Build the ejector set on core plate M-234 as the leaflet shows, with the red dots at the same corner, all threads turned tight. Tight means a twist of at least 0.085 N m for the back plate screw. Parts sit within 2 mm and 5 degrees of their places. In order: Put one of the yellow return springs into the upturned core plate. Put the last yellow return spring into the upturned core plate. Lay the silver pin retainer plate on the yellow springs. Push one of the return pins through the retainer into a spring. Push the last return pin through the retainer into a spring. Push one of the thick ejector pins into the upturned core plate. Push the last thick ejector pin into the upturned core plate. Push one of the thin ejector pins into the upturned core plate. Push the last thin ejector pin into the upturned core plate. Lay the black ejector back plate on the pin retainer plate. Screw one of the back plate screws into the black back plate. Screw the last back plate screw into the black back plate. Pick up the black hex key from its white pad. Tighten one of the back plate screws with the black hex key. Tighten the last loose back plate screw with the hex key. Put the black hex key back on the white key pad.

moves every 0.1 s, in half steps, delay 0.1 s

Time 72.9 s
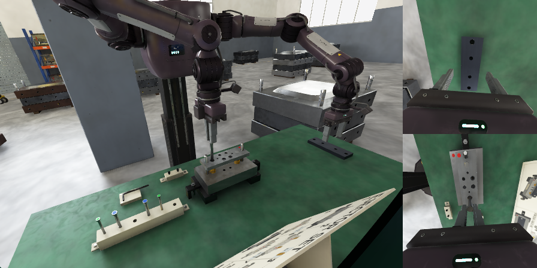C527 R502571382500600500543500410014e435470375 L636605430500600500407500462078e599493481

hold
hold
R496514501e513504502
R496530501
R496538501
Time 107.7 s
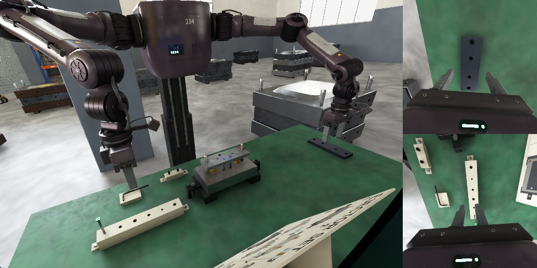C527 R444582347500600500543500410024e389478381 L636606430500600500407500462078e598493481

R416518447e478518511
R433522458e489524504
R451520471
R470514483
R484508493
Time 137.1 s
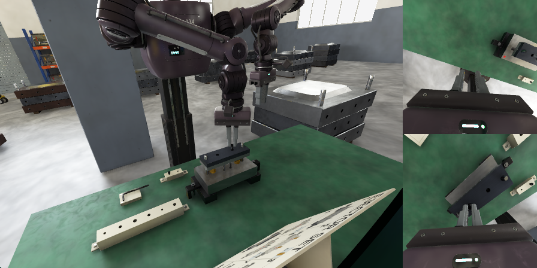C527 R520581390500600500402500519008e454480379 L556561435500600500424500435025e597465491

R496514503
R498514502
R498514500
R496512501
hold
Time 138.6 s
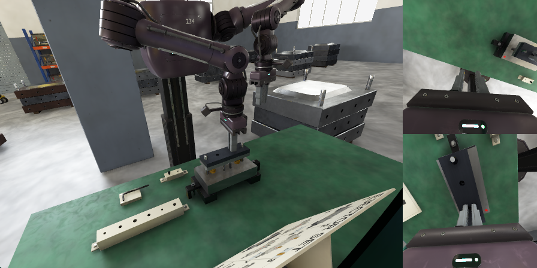C527 R520586390500600500486500599008e453488378 L556561435500600500424500435025e597464490

R496498501500604500500e504498501
R496498501500606500500e504500499
R496498501500606500500e504504499
R496498501500606500500e504500501
R496498501500606500500e506500501
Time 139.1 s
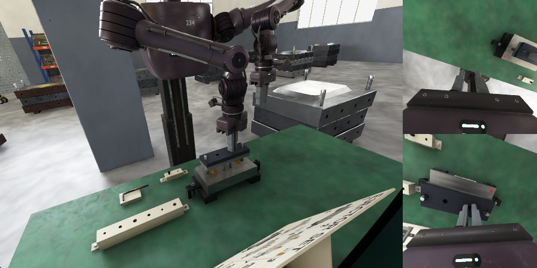C527 R520586390500600500576500565008e452488378 L556561435500600500424500435025e596464491

R496498501500606500500e504502501
R496498501500606500500e506500501
R496498501500606500500e504500501
R496498501500606500500e506498501
R496498501500606500500
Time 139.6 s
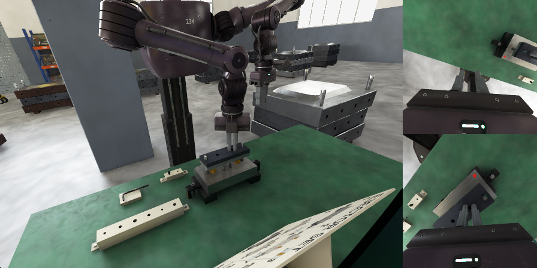C527 R520586390500600500595500469008e452488378 L556561435500600500424500435025e597464490

R496498501500604500500e504500501
R496498501500604500500e508496500
R496498501500606500500e506498501
R496498501500606500500e506498501
R496498501500606500500e504502501
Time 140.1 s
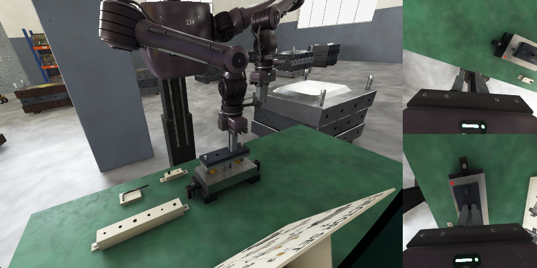C527 R520586390500600500525500403008e452488378 L556561435500600500424500435025e597464491

R496498501500606500500e504500501
R496498501500606500500e504502501
R496498501500606500500
R496498501500606500500
R496498501500598500500
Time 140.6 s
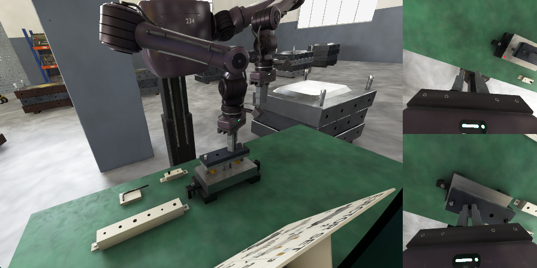C527 R520586390500600500431500428008e452489378 L556561435500600500424500435025e597463490

R496498501500560500500e498512500
R496498501500522500500
hold
hold
R496498501500500500510
R496498501500500500509
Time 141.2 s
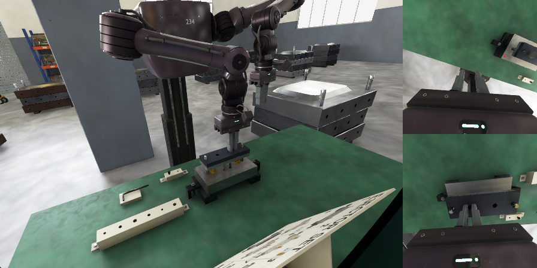C527 R520586390500600500409500458008e451493378 L556561435500600500424500435025e597464491

hold
hold
hold
hold
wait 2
R498498500500454500500
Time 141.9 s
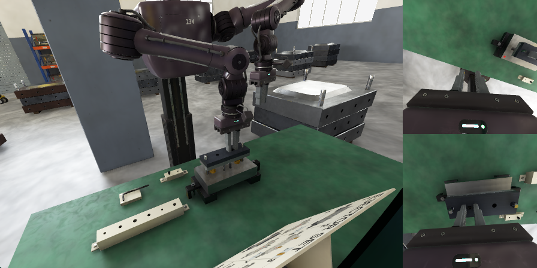C527 R520586390500600500409500458017e451493378 L556561435500600500424500435025e597464491

R498500500500408500500
R496500503500394500500e513472504
R496498503500392500500
R496498501500394500500
R498500500500394500500e513468506
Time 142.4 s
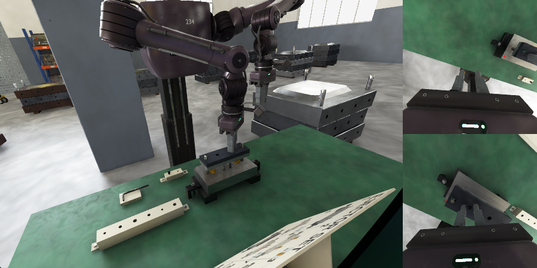C527 R520586390500600500462500407017e453487379 L556561435500600500424500435025e597464491

R498498500500392500500
R496498503500392500500
R496498501500394500500e514470509
R496498501500394500500
R498500500500392498500e515464513
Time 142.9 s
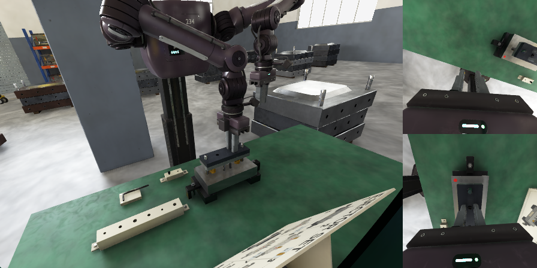C527 R520586390500600500559500419017e456479380 L556561435500600500424500435025e597464490

R498500502500392498500
R496498501500392500500
R496498499500394500500 L498498500
R496498501500394500500e512488510
R496500503500394500500e505498503
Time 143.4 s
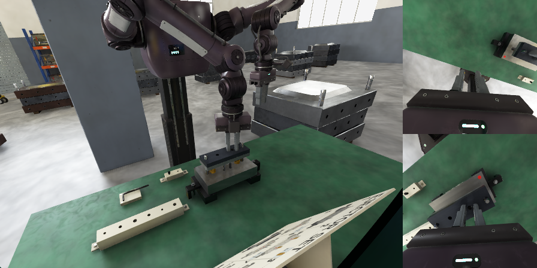C527 R520586390500600500600500509017e460470384 L556561435500600500424500435025e597464491

R498498500500394500500e502504500
R496498501500392500500e502504500
R498500500500392500500e502502502
R498500502500394500500e500502500
R496498503500394500500e502498502
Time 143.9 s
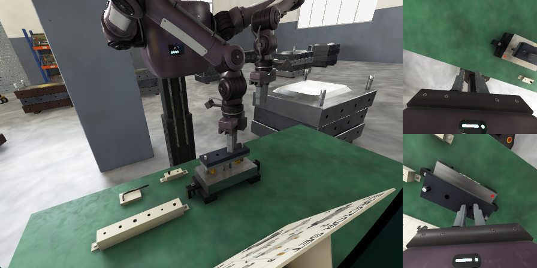C527 R520586390500600500544500590017e461469385 L556561435500600500424500435025e597464491

R496498501500392500500e505498503
R498500500500392500500e502500502
R498500500502394500500e502506500
R496498501502394500500e500500500
R496498501500392500500e502500502
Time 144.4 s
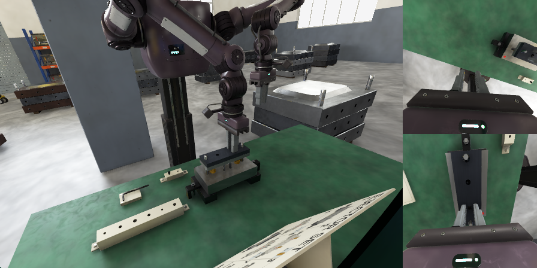C527 R520586390500600500446500584017e461469385 L556561435500600500424500435025e597464491

R498500500500392500500e502506500
R498500502500400500500
R496498503500440500500
R496498503500478500500
hold
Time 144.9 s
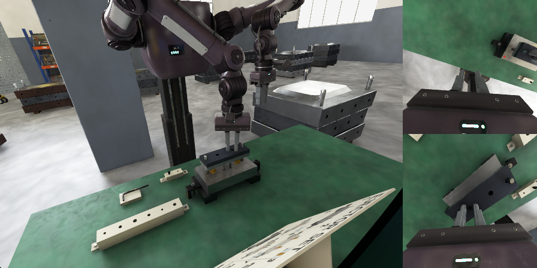C527 R520586390500600500401500513017e462467386 L556561435500600500424500435025e597464491

R498500500500500500483
hold
hold
hold
hold
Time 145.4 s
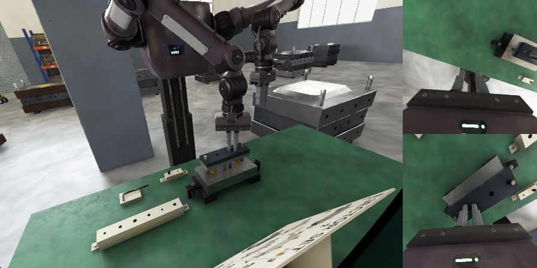C527 R520586390499600500401499511009e462467386 L556561435500600500424500435025e597464491

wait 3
R496500503500544500500
R496500503500588500500
R496500501500604500500
R496500501500604500500
R496500501500604500500
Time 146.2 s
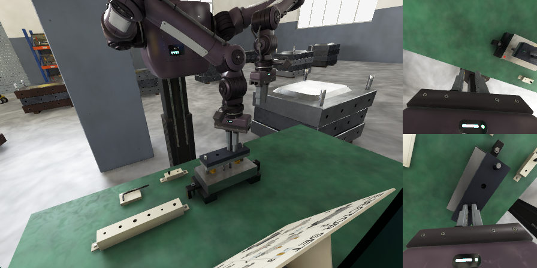C527 R520586390500600500420500559009e459472383 L556561435500600500424500435025e597464491

R496500501500604500500
R496500501500604500500
R496500501500604500500
R496498501500604500500
R496498501500604500500
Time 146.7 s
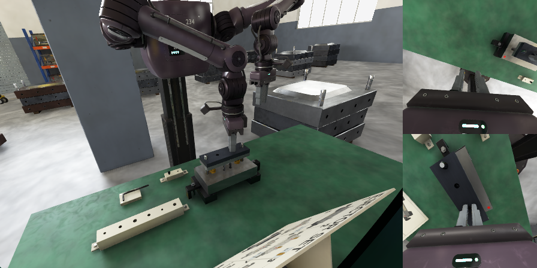C527 R520586390500600500506500600009e455481380 L556561435500600500424500435025e597464491

R496498501500604500500
R496498501500602500500
R496498501500602500500e504510499
R496498501500604500500e504502501
R496498501500604500500e504498501
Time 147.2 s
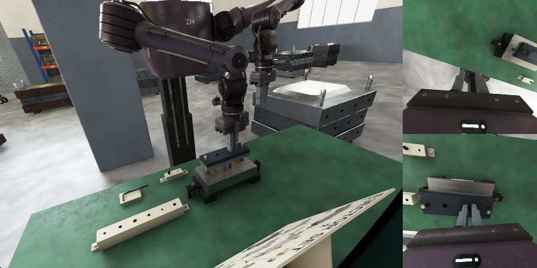C527 R520586390500600500587500550009e452488378 L556561435500600500424500435025e597464491

R496498501500604500500e502500502
R496498501500602500500e504500501
R496498501500604500500e504502501
R496498501500604500500e502500502
R496498501500604500500e507494503 Le499496496
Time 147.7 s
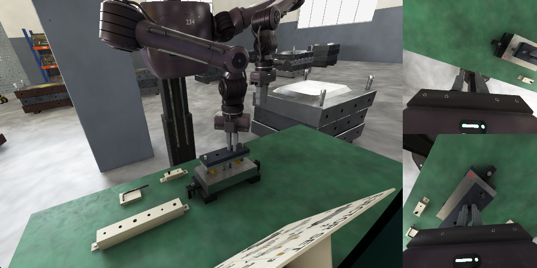C527 R520586390500600500589500455009e452489378 L556561435500600500424500435025e597464491

R496498501500604500500e502500502
R496498501500602500500e504500501
R496498501500604500500e504502501
R496498501500604500500e506498501
R496498501500602500500e504502501
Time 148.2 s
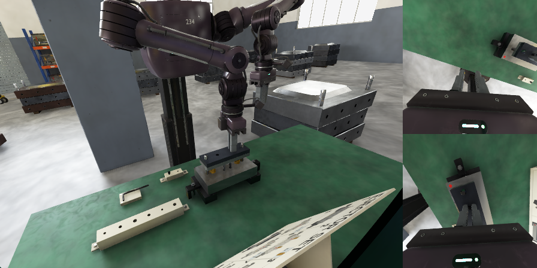C527 R520586390500600500511500401009e452488378 L556561435500600500424500435025e596464491

R496498501500602500500e504500501
R496500501500604500500e504504501
R496500501500596500510
R496500501500560500509
hold
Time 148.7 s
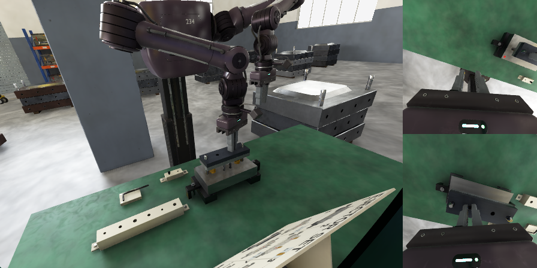C527 R520586390500600500425500434008e452490378 L556561435500600500424500435025e596463490

hold
hold
R498500502500500500500
hold
hold
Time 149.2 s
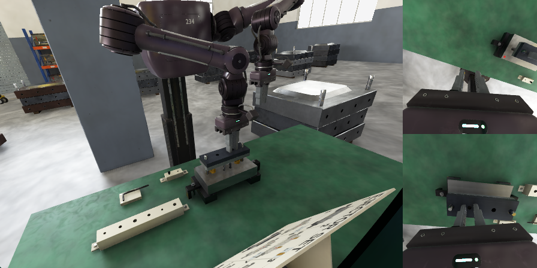C527 R520586390500600500419500442017e452490378 L556561435500600500424500435025e596463491

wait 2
R488478502500494500500
R478458504500484500505e484462493
R464460505500456500500e476454491
R453474507500428500500e467464490
R453486507500416500500e470470492
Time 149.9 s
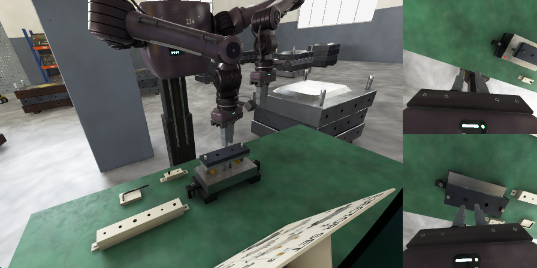C527 R514579391500600500436500424022e448484377 L557561435500600500424500435025e596464491

R454494505500414500500e475474495
R454500505500412500500e473474495
R454502505500408500500e471476496
R456502507500406500500e473474497
R456504507500406500500
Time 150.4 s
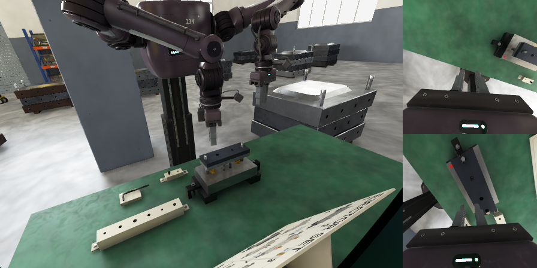C527 R502579392500600500515500401022e439476375 L556561435500600500424500435025e596463491

R456504507500406500500
R456506507500406500500
R458508504500406500500e484476503
R460508504500404500500
R460506506500406500500
